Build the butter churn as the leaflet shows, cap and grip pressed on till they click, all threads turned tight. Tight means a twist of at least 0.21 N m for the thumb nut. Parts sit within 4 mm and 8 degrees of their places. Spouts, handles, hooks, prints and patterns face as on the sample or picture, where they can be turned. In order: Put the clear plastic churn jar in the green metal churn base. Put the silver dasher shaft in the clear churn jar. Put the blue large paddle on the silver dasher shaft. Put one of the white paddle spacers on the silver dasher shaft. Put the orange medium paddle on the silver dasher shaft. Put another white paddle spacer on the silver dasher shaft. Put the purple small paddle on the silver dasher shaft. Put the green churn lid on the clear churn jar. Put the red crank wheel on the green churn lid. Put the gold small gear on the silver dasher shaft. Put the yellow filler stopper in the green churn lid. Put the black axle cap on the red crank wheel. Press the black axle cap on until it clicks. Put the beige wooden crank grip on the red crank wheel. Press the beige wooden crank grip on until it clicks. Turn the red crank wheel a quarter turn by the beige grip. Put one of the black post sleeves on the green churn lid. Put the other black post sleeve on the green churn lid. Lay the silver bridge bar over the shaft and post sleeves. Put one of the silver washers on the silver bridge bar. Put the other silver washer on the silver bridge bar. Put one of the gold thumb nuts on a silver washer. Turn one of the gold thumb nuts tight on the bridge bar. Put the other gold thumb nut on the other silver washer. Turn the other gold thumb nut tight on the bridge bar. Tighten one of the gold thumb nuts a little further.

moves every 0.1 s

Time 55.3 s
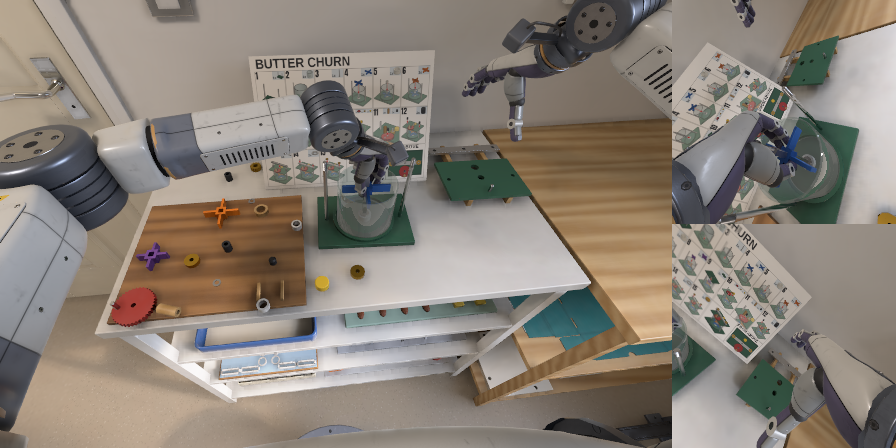C551 R572576382500600500477500597096t515467610i521626611m504626612r488626609l470622588e625556297 L517606365500600499440499420025t516472624i523433625m506432625r490459560l479460555e424557317 E494551

L500524500t501490498i500505499m500504499r499500497l500499498e499511499
L500514500t500492498i500504499r500500498e499508499
L500506500t500498500i500501500m500501500r500500501l500500501e501504500
Lt500502500i500499500m500499500
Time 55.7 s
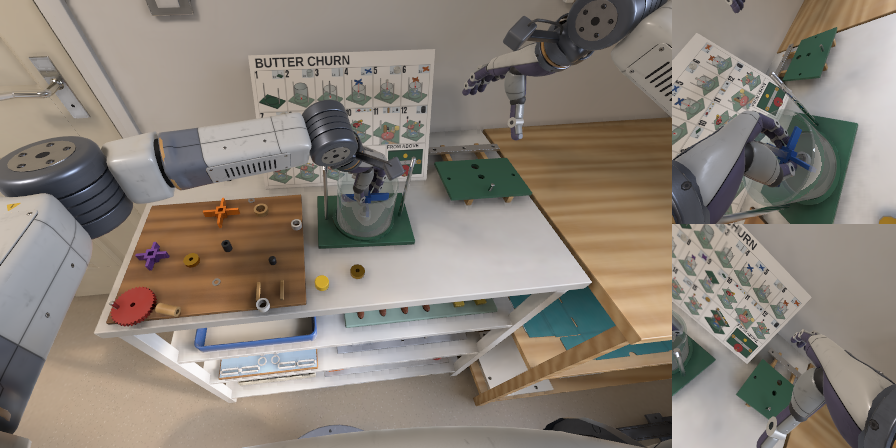C551 R572576382500600500477500597096t515467610i521626611m504626612r488626609l470622588e625556297 L517611365500600499440500420025t516473624i524433625m506432625r490459559l478459554e424561317 E494551

Lt500504500i500496500m500497500
Lt500505500i500494500m500495500
Lt500507500i500494500m500494500r500500502l500500502
Lt500505500i500497500m500494500
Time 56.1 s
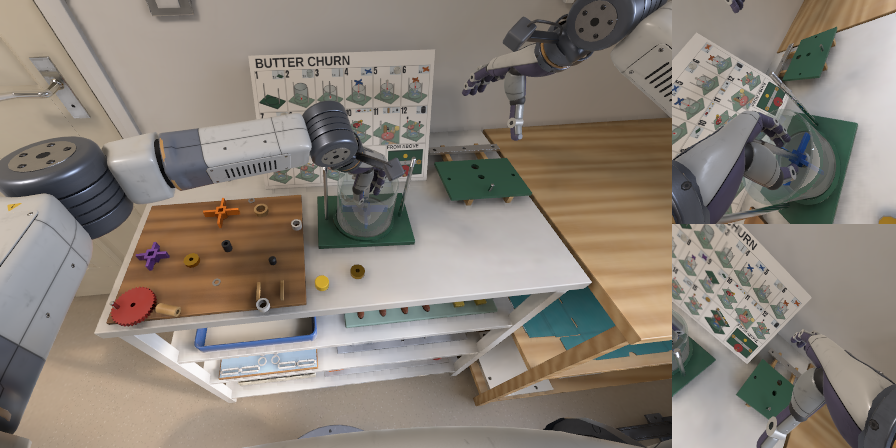C551 R572576382500600500477500597096t515467610i521626611m504626612r488626609l470622588e625556297 L517612365500600499440500420037t516479624i524426625m507427625r490459561l478459556e424561317 E494551

Lm500495500
Lt499501500r500500502l500500502
Lm499497500
Lr500500502
Lr500500502
Lr500501503l501502502
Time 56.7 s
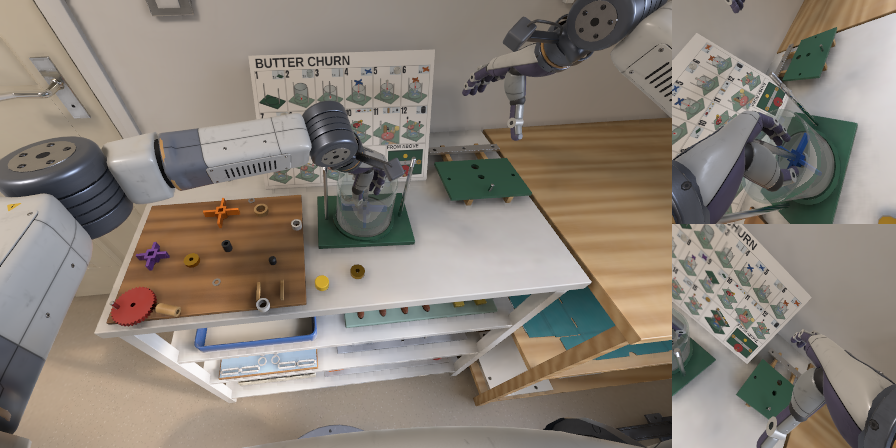C551 R572576382500600500477500597096t515467610i521626611m504626612r488626609l470622588e625556297 L517611365500600500440500420041t515481624i524426625m506424625r490459564l478459558e424561317 E494551

Lm500499500
L500495501l501501501
L500486501
L500474500m500500501
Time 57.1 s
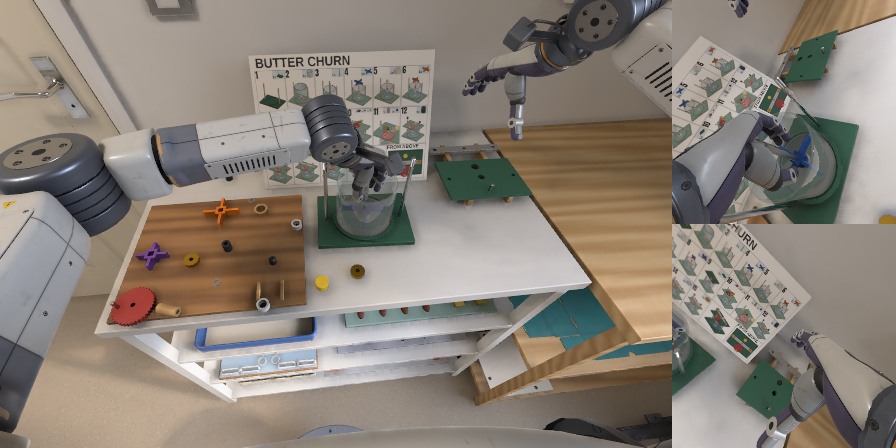C551 R572576382500600500477500597096t515467610i521626611m504626612r488626609l470622588e625556297 L517609365500600500440500420041t515481624i524426625m506424625r490460566l479461560e424560317 E494551

L500464500
L499461502t500496500i500501500m500501500
Re500501500 L496464507t501485498i499507499m500507498r500499498l500500498e499479500
L488474516500499500500t501494499i500503500m500504499r500500499l500500499
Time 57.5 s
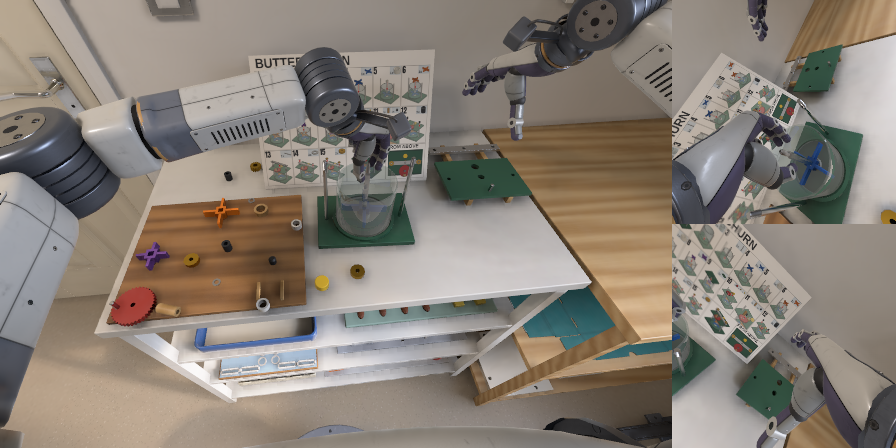C551 R572576382500600500477500597096t515467610i521626611m504626612r488626609l470622588e625556297 L516595367500600500440500420035t515476624i523428625m506425625r490460566l479461559e424552317 E494551

L476485529500498500500t500503500i500499500m500501500r499500500l500500501
L465500536500497500500r500500501l500500501
L457514537500497500500r500500501l500500501
L454527525500496500500
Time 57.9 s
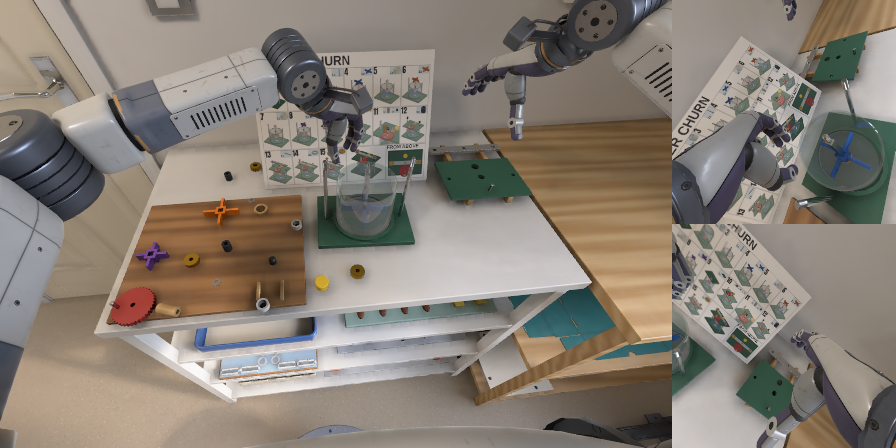C551 R572576382500600500477500597096t515467610i521626611m504626612r488626609l470622588e625556297 L502595380500600500443500418037t515478624i523427625m506427625r490460566l479461559e419552316 E494551

L454534510500496500500e468515488
L458538490500496500500e461517483
L462540474501496500500e458518479
L468540462500497500500
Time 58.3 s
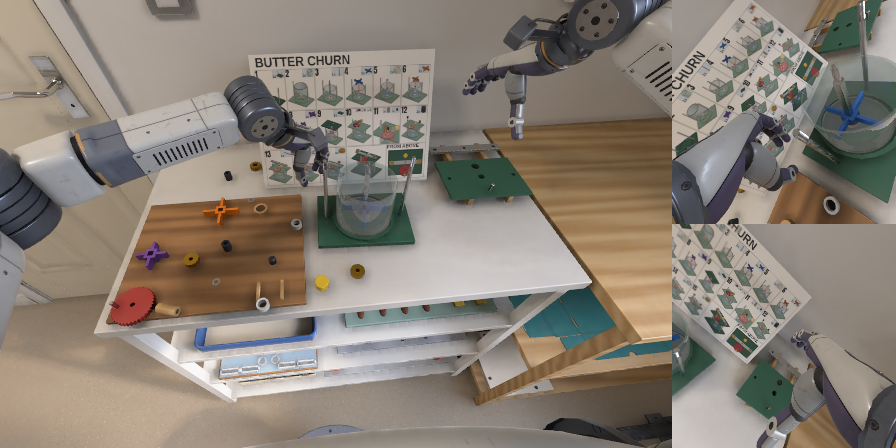C551 R572576382500600500477500597096t515467610i521626611m504626612r488626609l470622588e625556297 L485610375500600500448500415037t515479624i523427625m506427625r490460566l479461560e405559310 E494551

L473537456500497500500
L481530460
L488522469
L494513482500499500500
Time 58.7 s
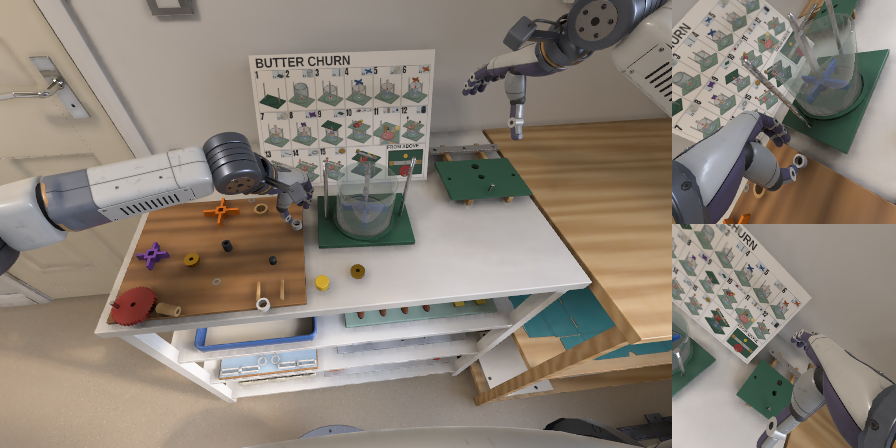C551 R572576382500600500477500597096t515467610i521626611m504626612r488626609l470622588e625556297 L478621361500600500450501414037t515479624i523427625m506427625r490460566l479461560e393566301 E494551

L497506492
hold
L500500500
hold
L500501500
L500508500
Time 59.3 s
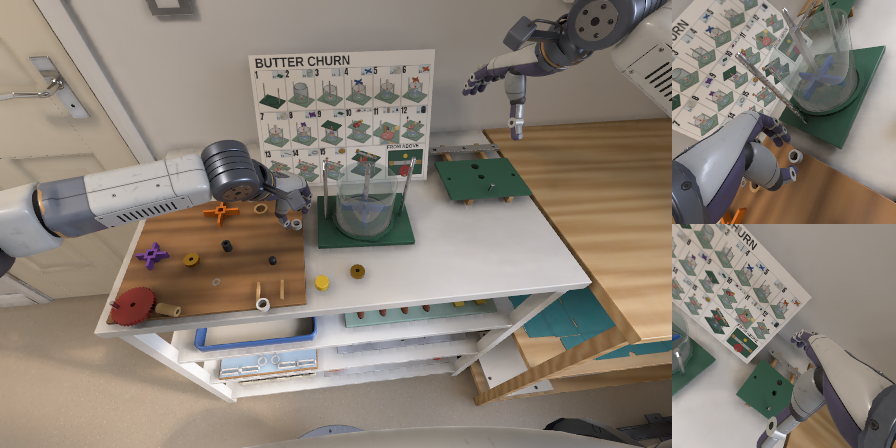C551 R572576382500600500477500597096t515467610i521626611m504626612r488626609l470622588e625556297 L478622360500600500450500413037t515479624i523427625m506427625r490460566l479461560e392567300 E494551

L500515500
L501517500
L501513500
L500507500
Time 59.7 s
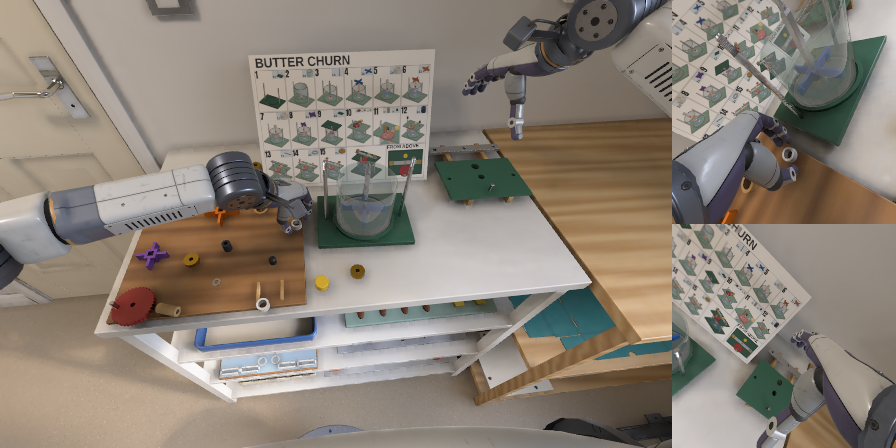C551 R572576382500600500477500597096t515467610i521626611m504626612r488626609l470622588e625556297 L478627360500600500450500413037t515479624i523427625m506427625r490460566l479461560e392570300 E494551

hold
hold
Lt500496500i500510500m500510500
hold
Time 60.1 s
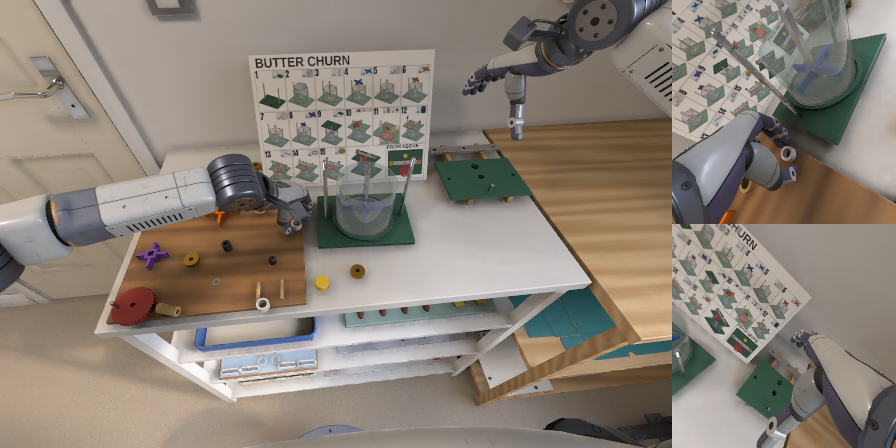C551 R572576382500600500477500597096t515467610i521626611m504626612r488626609l470622588e625556297 L478628360500600500450500413031t515478624i524432625m506431625r490460566l479461560e392570300 E494551

Li500504500m500505500
Lt500496500i500503500m500503500
hold
Lt500496500
Lt500496500
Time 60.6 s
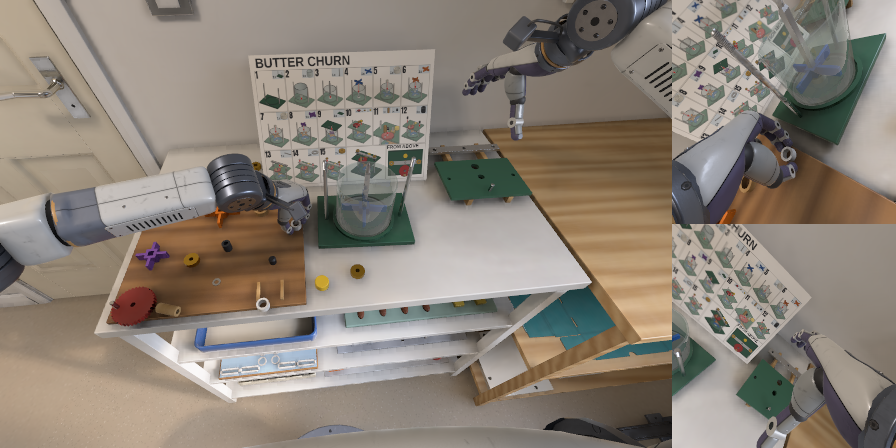C551 R572576382500600500477500597096t515467610i521626611m504626612r488626609l470622588e625556297 L478628360500600500450500413023t515475624i524437625m506436625r490460566l479461560e392570300 E494551

Lt500495500
Lt501491498i499504499m500505498r500500499
Lt503473490i498513495m500513494r500500497l500500498
Lt503469487i498517494m500516493l501500497
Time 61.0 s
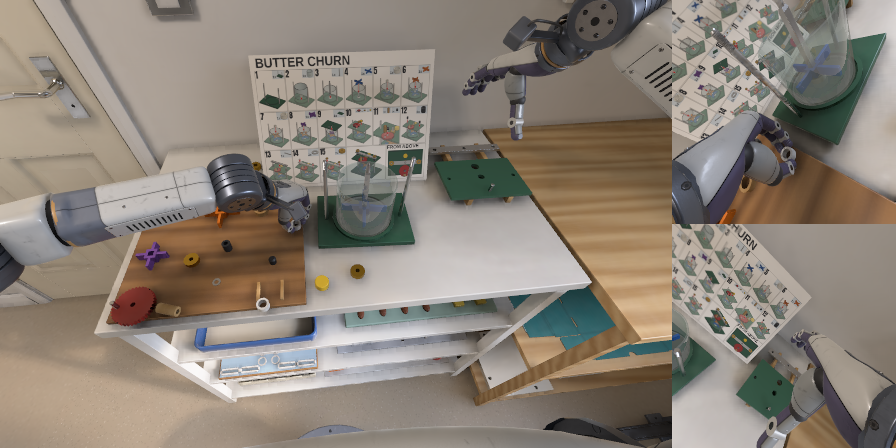C551 R572576382500600500477500597096t515467610i521626611m504626612r488626609l470622588e625556297 L478628360500600500450500413015t516469623i523439625m506439624r490460565l479461559e392570300 E494551

Lt502479492i499512496m500510496r500500497
Lt501483495i498510497m499509497r500500497l501499497
Lt501487496i498508498m499508497r500500497
Lt501491497i498506498m499505498r500500497l500500498
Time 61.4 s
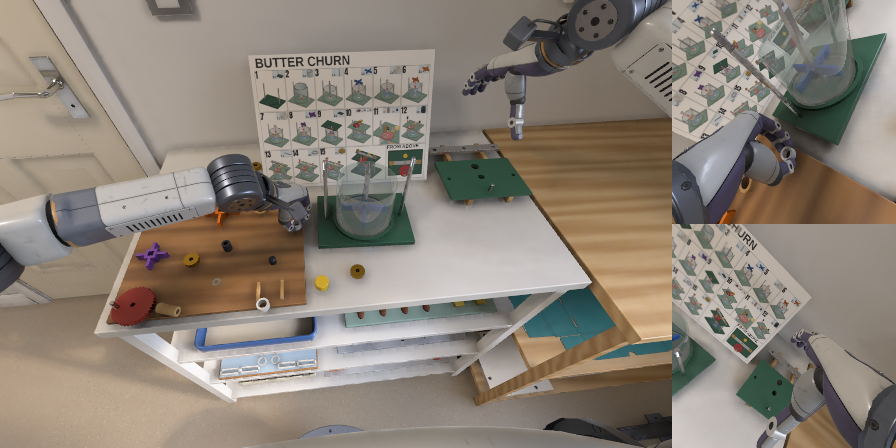C551 R572576382500600500477500597096t515467610i521626611m504626612r488626609l470622588e625556297 L478628360500600500450500413015t515469624i524439625m506439625r490460561l479460555e392570300 E494551

L500499500t500495499i499503499m500503499r500500497l500500498
L500494500t500497499i500502499m500502499l500500498
L500486501t500498500m500501500r500499498l500499498e499489502
L500471501i500501500l500499499
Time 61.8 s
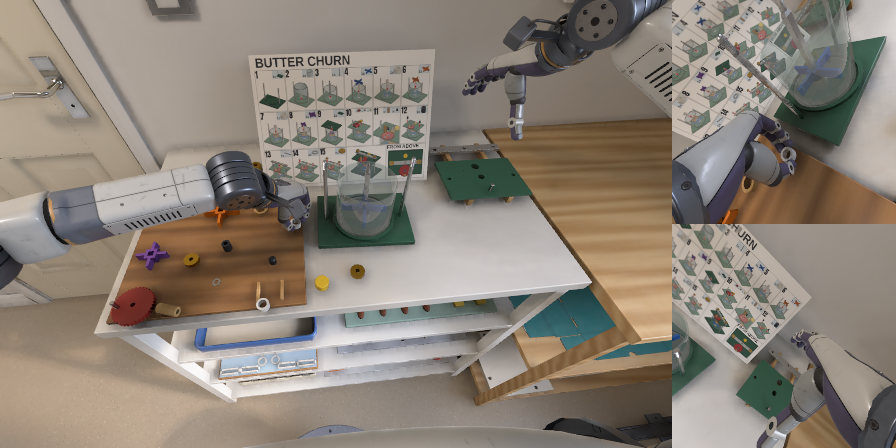C551 R572576382500600500477500597096t515467610i521626611m504626612r488626609l470622588e625556297 L478625360500600500450500413017t515471624i524439625m506439625r491460558l479460553e392569300 E494551

L500457500t501495499i499502500r499498500l500499500
L501444500m500502499
L502437500i500503499m500503499
L507434501t500497499e505464507
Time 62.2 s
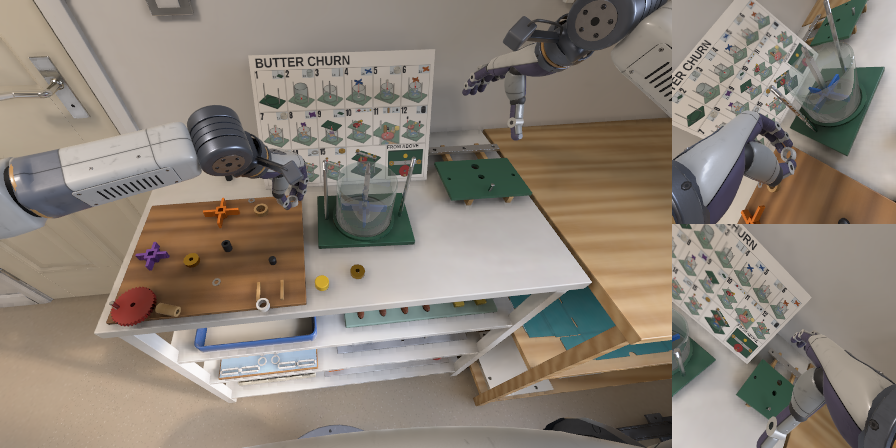C551 R572576382500600500477500597096t515467610i521626611m504626612r488626609l470622588e625556297 L478605360500600501451501413017t515470624i524439625m506439625r490458558l478459553e391559301 E494551

L513436502t500498500i500502500m500502500r500500501l500501501
L524443504m500501500r500500502l501501502
L535454505r500501502
L547471507t500498500r500501502l501501502
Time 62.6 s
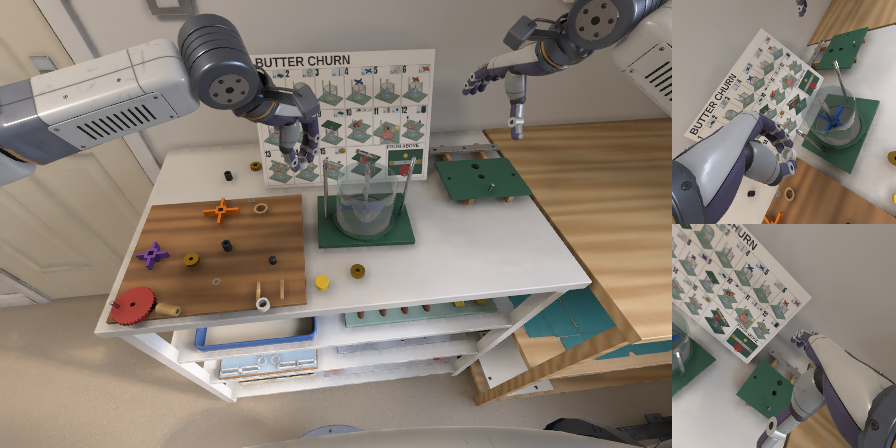C551 R572575382500600500477500597096t515467610i521626611m504626612r488626609l470622588e625556297 L487582361500600500450500413017t515471624i524439626m506439625r490459560l479460555e399546306 E494551

L555486508r500501502e549485524
L559502508l500500502
L556512508r500500502
L543517506t500499500l500500501
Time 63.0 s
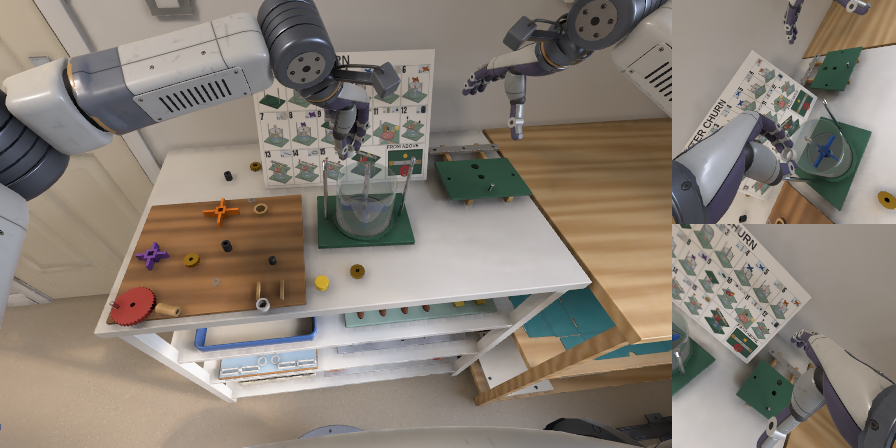C551 R572576382500600500477500597096t515467610i521626611m504626612r488626609l470622588e625556297 L509581364500600500450500413018t515472625i524439626m506439625r490460562l479460557e418544315 E494551

L528514504
L513508502i500501500r500500501l500500501
hold
hold
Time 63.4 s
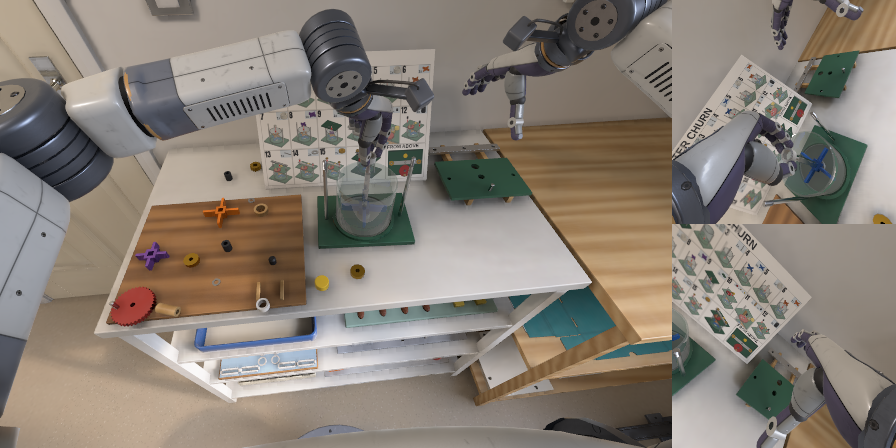C551 R572576382500600500477500597096t515467610i521626611m504626612r488626609l470622588e625556297 L516585365500600500450500413018t515472625i524439626m506439625r490459564l478460558e425545317 E494551

hold
Lt501498499
L499504502499500499500
L499512504497500497500
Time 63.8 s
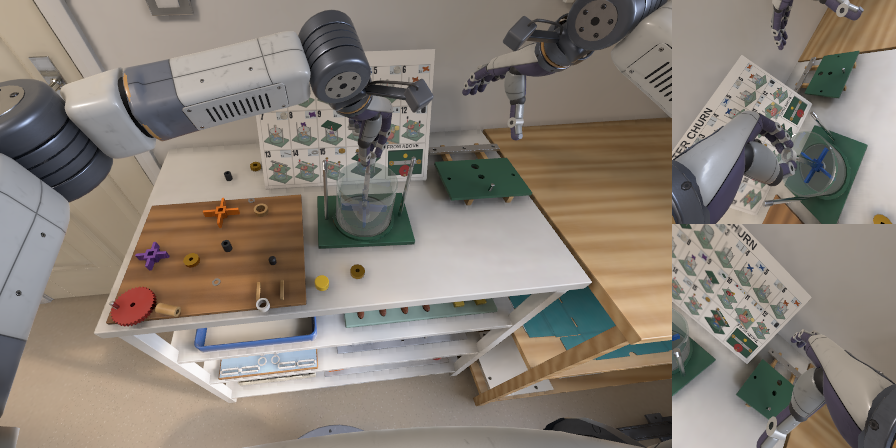C551 R572576382500600500477500597096t515467610i521626611m504626612r488626609l470622588e625556297 L516585366501600500450500413018t516472624i524439626m506439625r490459564l478460558e425546317 E494551

L499521505496500497500m501500500
L500529503t500499500
L500534501e498514500
L500536499
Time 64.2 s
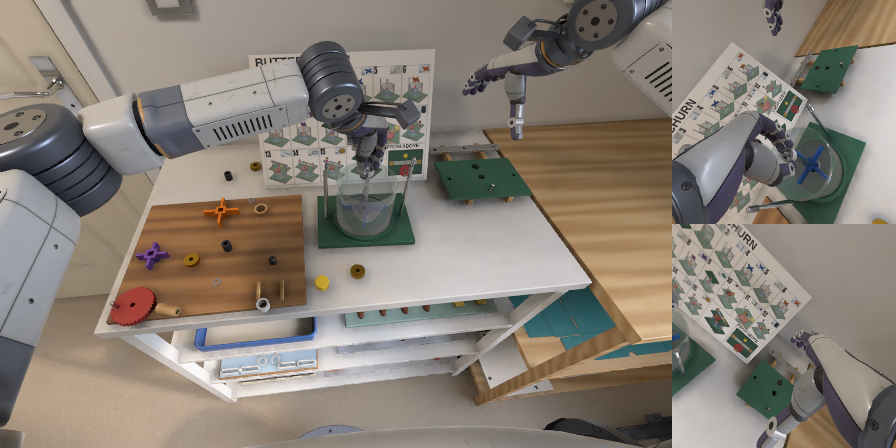C551 R572576382500600500477500597096t515467610i521626611m504626612r488626609l470622588e625556297 L516594367503600496450498413018t516472624i524439626m507439625r490459564l478460558e425552317 E494551

L500535498m499500500r500500501
L500534499
L500529500
L500520500
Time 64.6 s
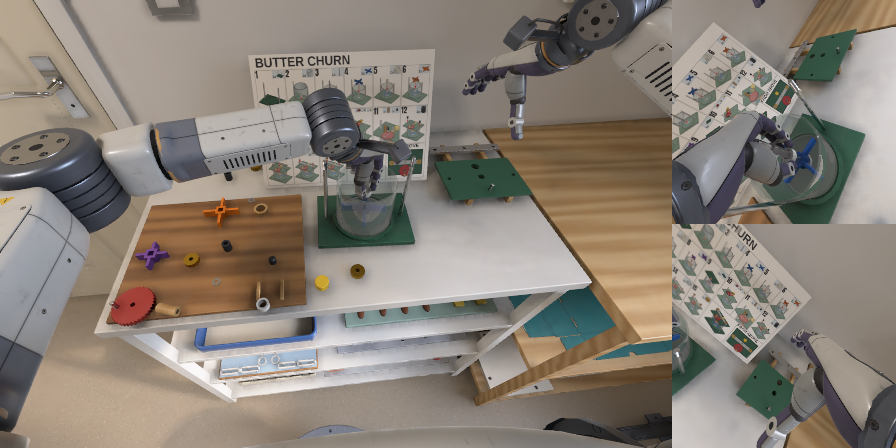C551 R572576382500600500477500597096t515467610i521626611m504626612r488626609l470622588e625556297 L516607366503600496450498413018t516472625i524439626m506439625r490459565l478460558e424559317 E494551

L500510500t500499500
Lt500501500i500501500
L500501500t500502500i500498500m500498500
Lt500504500i500495500m500495500
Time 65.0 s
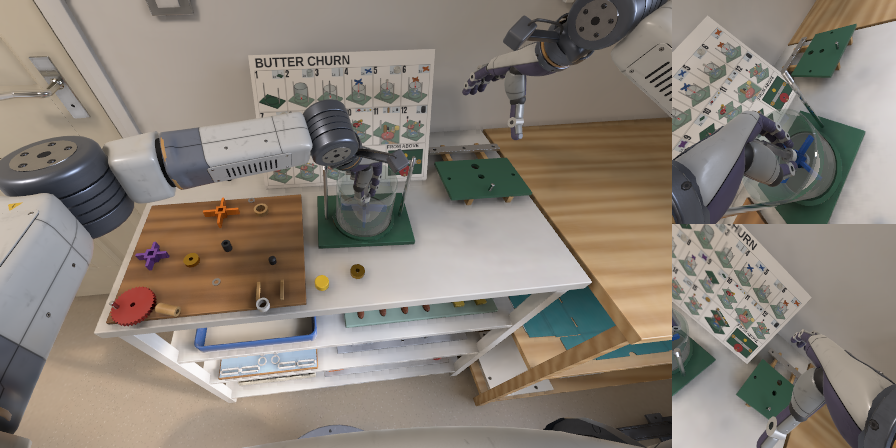C551 R572576382500600500477500597096t515467610i521626611m504626612r488626609l470622588e625556297 L516611366503600496450499413020t515473625i524439626m506439625r490459565l478460558e424561317 E494551

Lt500506500i500490500m500491500
Lt500503500r500500501l500500501
Li500495500
Lt500499500
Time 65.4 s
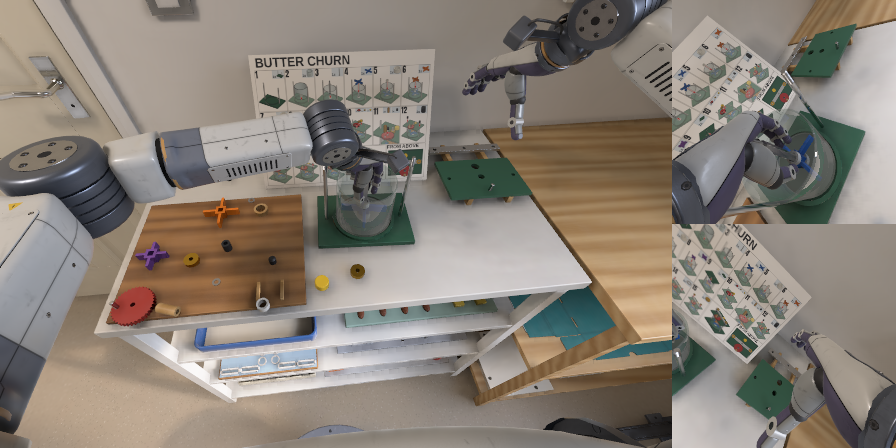C551 R572576382500600500477500597096t515467610i521626611m504626612r488626609l470622588e625556297 L516611366503600496450499413032t515477625i524430626m506430625r490459566l479461559e424561317 E494551

Ll501501501
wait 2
L500490500m501500500
L500480500
L500467500
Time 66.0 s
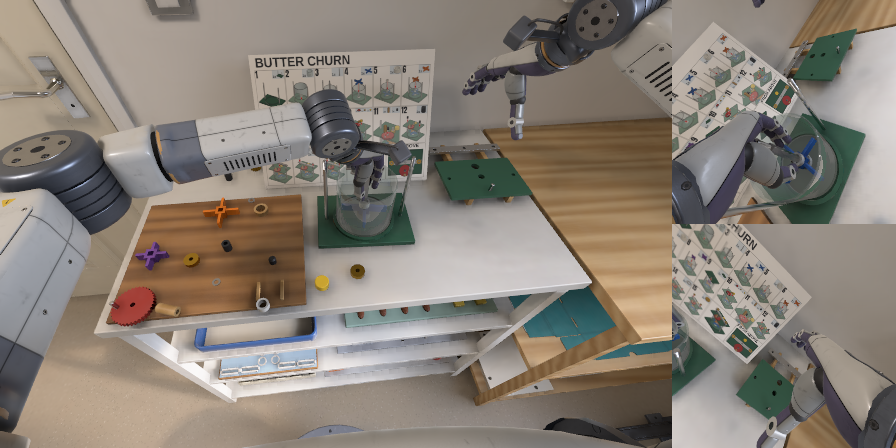C551 R572576382500600500477500597096t515467610i521626611m504626612r488626609l470622588e625556297 L516608366503600497450499413032t515477625i524430626m507430625r490459566l479461560e424559317 E494551

L500462500e500478501
Re500500500 L500457500e500475501
L499457500t500505500i500495500m499495500e501475500
Re500499500 L496459500t500508500i500492500m499491500e499478499
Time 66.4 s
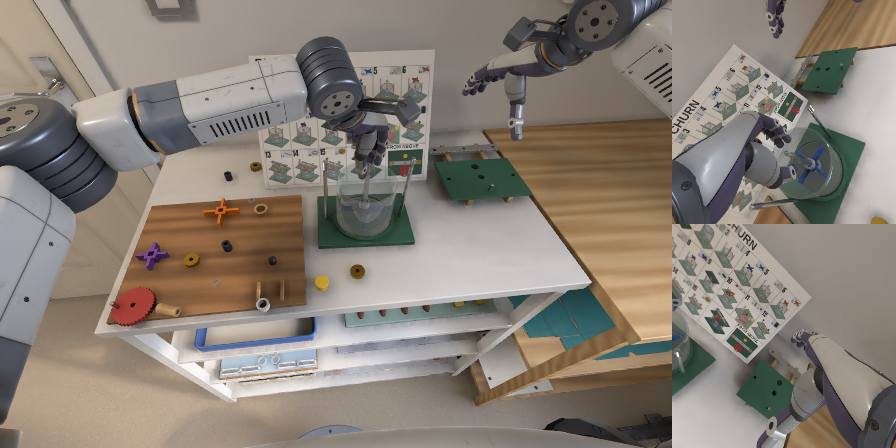C551 R572575382500600500477500597096t515467610i521626611m504626612r488626609l470622588e625556297 L516590366503600497450499413037t515479625i524427626m506428625r490460566l479461560e424550317 E494551

L490461501e493481497
L475470501500501500500e481487494
L460482501500503500500e466495489
L445496502500503501500e455503484
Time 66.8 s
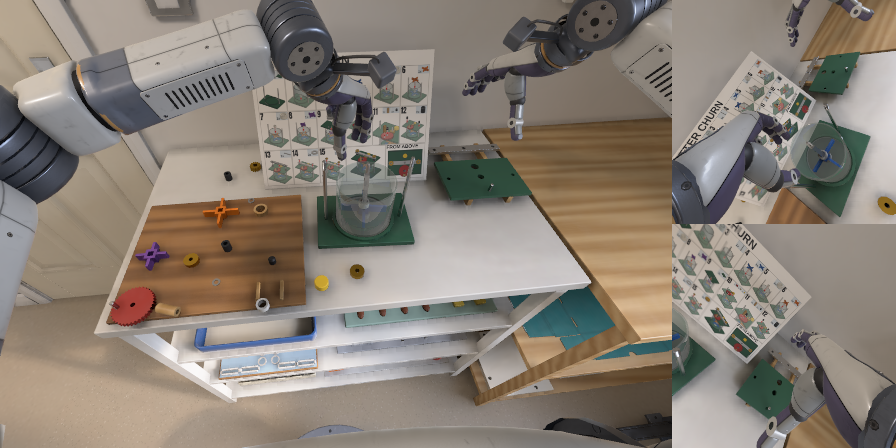C551 R572576382500600500477500597096t515467610i521626611m504626612r488626609l470622588e625556297 L504580367503600497448499414048t515485625i524422626m506421625r490459566l479461560e417545315 E494551

L438507502501503501500e451509480
L435517502501504501500e448515475
L436522502501504501500e452516473
L438526502500503501500
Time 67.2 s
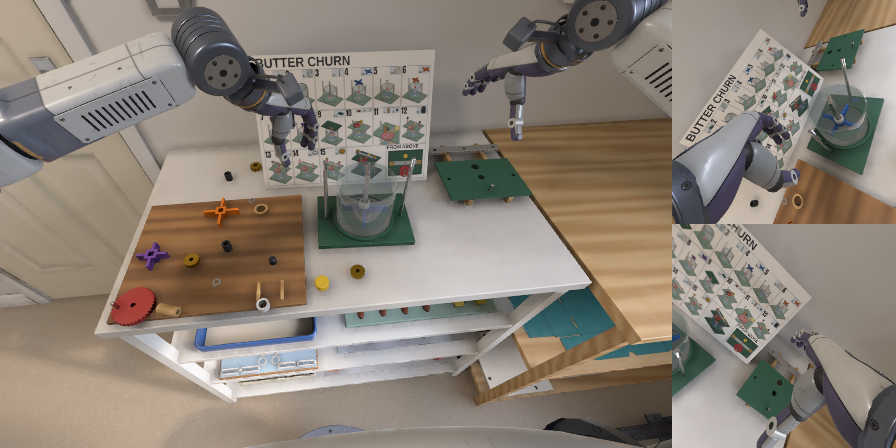C551 R572576382500600500477500597096t515467610i521626611m504626612r488626609l470622588e625556297 L479586368502600498444500417048t515485625i524422626m506421625r490460566l479461560e398549306 E494551

L440530501500503501500
L442532501500504500500
L441535501501504501500
L443538502501503501500e472517469
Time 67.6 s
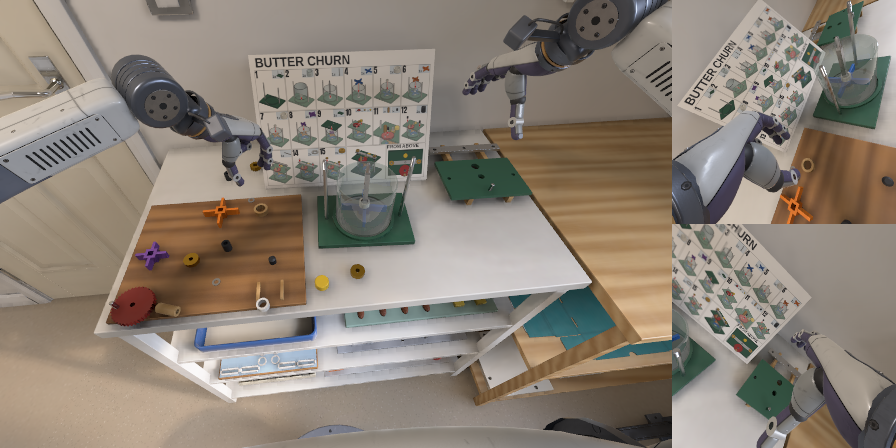C551 R572576382500600500477500597096t515467610i521626611m504626612r488626609l470622588e625556297 L459597368501600499441500420048t515485625i524422626m506421625r490459566l479461560e383557293 E494551

L446540502501502501500e477514472
L450542502500502501500e481514474
L457541501500502500500e487515480
L469534501500502500500
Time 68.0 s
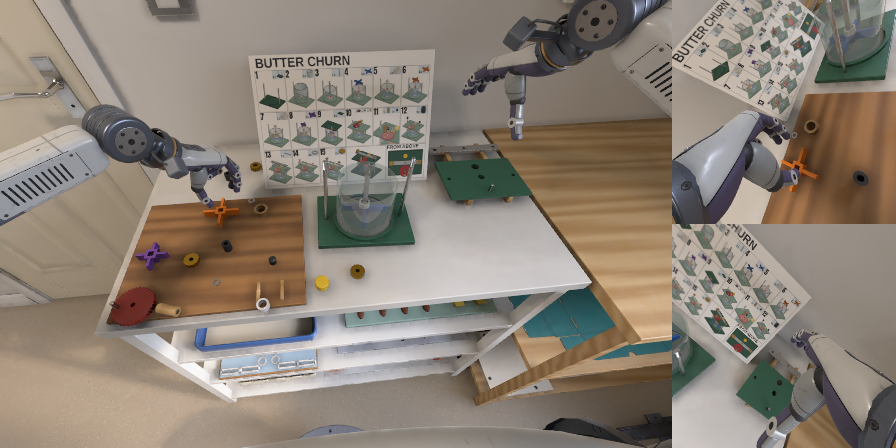C551 R572576382500600500477500597096t515467610i521626611m504626612r488626609l470622588e625556297 L437615368501600499438500422048t515485625i524422626m506421625r490459566l479461560e376563283 E494551

L481526500
L492514500
hold
hold
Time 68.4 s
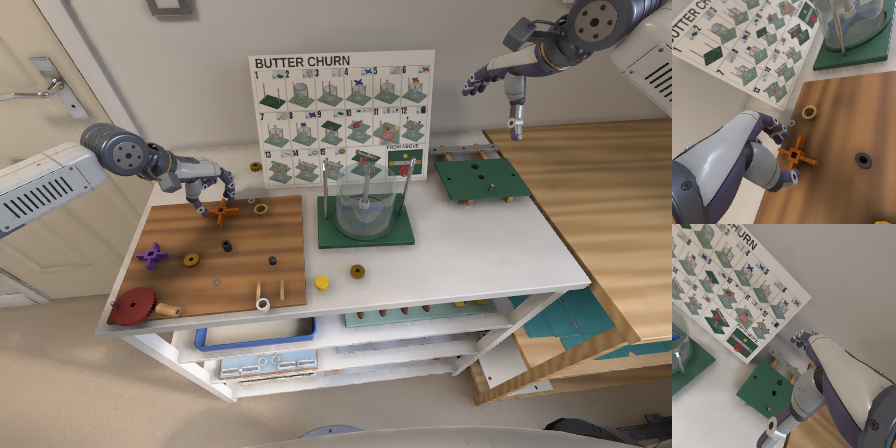C551 R572576382500600500477500597096t515467610i521626611m504626612r488626609l470622588e625556297 L434620368500600499437500422048t515485625i524422626m506421625r490459566l479461560e374566281 E494551

hold
L500500500
L500505500
L501512500
L501517499
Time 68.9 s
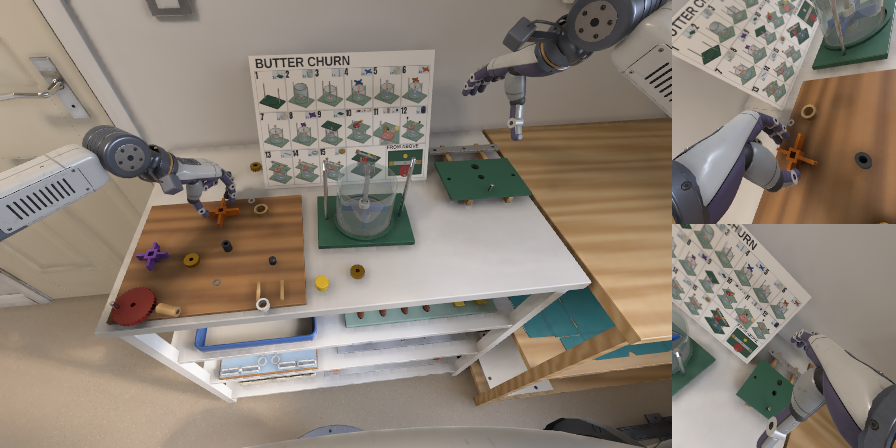C551 R572576382500600500477500597096t515467610i521626611m504626612r488626609l470622588e625556297 L434622369500600500437500422048t515485625i524422626m506421625r490459566l479461560e375567281 E494551

L501516500
L500511500
L500505500
hold
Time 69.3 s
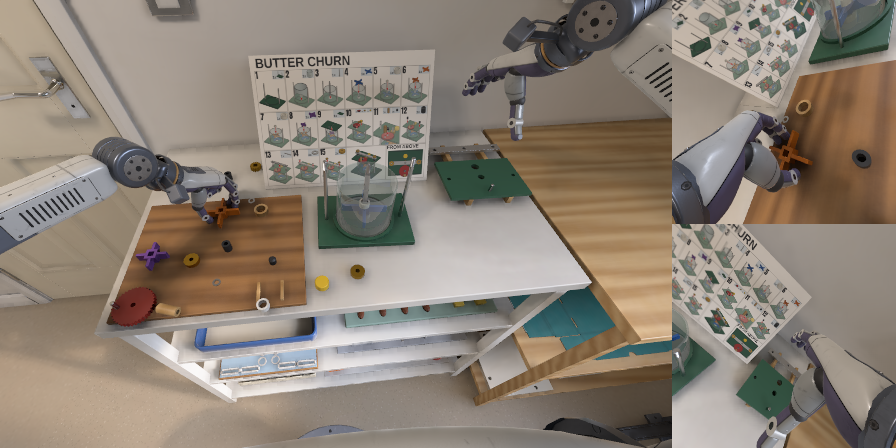C551 R572576382500600500477500597096t515467610i521626611m504626612r488626609l470622588e625556297 L434627368500600499437500422048t515485625i524422626m506421625r490459566l479461560e375569281 E494551

hold
Lt500493500i500506500m500512500
hold
Li500507500m500505500
Lt500495500i500507500m500503500
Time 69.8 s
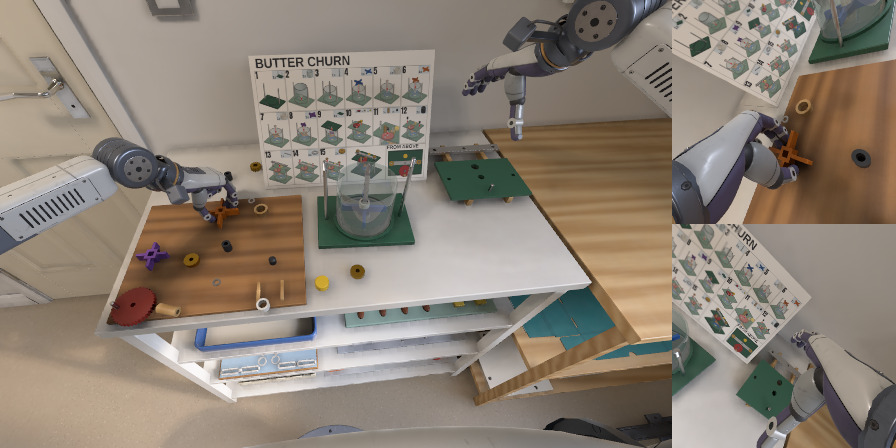C551 R572576382500600500477500597096t515467610i521626611m504626612r488626609l470622588e625556297 L434627368500600499437500422034t515478625i524428626m506431625r490459566l479461560e375569281 E494551

Lt500496500
Lt500494499i499504499m500505499
Lt501480494i498510497m500511496r500500498l500499498
Lt502471490i498514495m500515494r500500497l501500497
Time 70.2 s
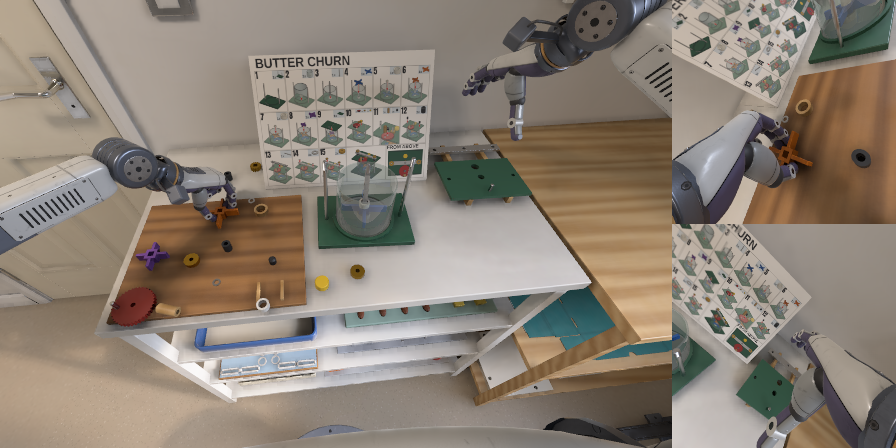C551 R572576382500600500477500597096t515467610i521626611m504626612r488626609l470622588e625556297 L434627368500600499437500422027t515474624i523433625m506433625r490460565l479461559e375569281 E494551

Lt502478493i499511497m500511496l501500497
Lt501485496i500508498m499509497r500500497l501500497
Lt501489497i500506499m499507498r500500497
Lt500492498i500504499m499505498l500500498
